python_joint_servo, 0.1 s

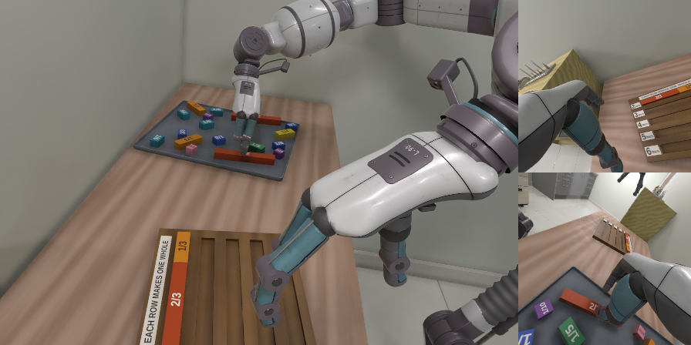R joints 96 74 -90 92 122 -57 -75, 639 -436 63, 1 1 -100, 22 98 1, 19, tips 21 30 153, 22 85 155, 9 54 92. L joints 83 57 -51 128 48 -96 66, 650 233 262, 0 0 -100, -98 -18 0, 119, tips 22 14 152, 30 -130 154, 6 -130 154. Torso joints 469. Base. Camera 799 489 543, -19 -84 -51, -98 15 13
right.servo_j([1.681, 1.286, -1.579, 1.607, 2.131, -0.990, -1.309])
right.gripper.move(0.019)
right.move_thumb(0.021, 0.030, 0.153)
right.move_index(0.022, 0.085, 0.155)
right.move_middle(0.009, 0.054, 0.092)
left.servo_j([1.442, 0.990, -0.891, 2.234, 0.836, -1.680, 1.160])
left.gripper.move(0.119)
left.move_thumb(0.022, 0.014, 0.152)
left.move_index(0.030, -0.130, 0.154)
left.move_middle(0.006, -0.130, 0.154)
torso.move(0.469)
base.move(0.000, 0.000, 0.000)

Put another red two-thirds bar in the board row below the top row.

right.servo_j([1.665, 1.283, -1.574, 1.575, 2.144, -1.033, -1.383])
right.move_thumb(0.021, 0.031, 0.153)
